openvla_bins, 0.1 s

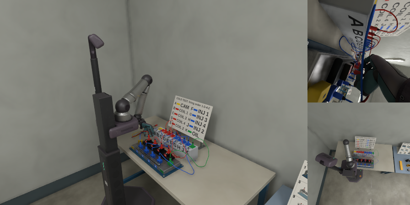R -41 289 1591, -3 70 -71, 100 -2 -6, 2, tips 18 35 106, 18 58 108, 6 45 62, -10 44 55, -22 42 50. Base. Camera 903, -4 -95 -32

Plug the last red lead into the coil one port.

128 129 129 127 129 127 0 128 128 128 128 128 128 128 128 128 128 128 128 128 128 128 128 128 128
